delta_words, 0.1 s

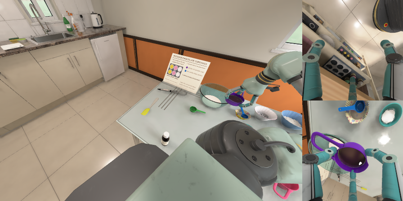R 478 398 417, -7 97 23, -67 13 -73, 78, tips 0 -52 146, 36 21 146, -40 25 146. L -506 409 -446, 0 100 0, 77 0 64, 142, tips 0 82 147, 71 -41 147, -71 -41 147. Base. Head -40 45. Camera 549, 0 70 71, 100 0 0

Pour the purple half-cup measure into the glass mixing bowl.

R left 8 up 2 away 43 tipaway 0 close 15t500513498i488493497m514488497 L right 0 B500500500 E500500
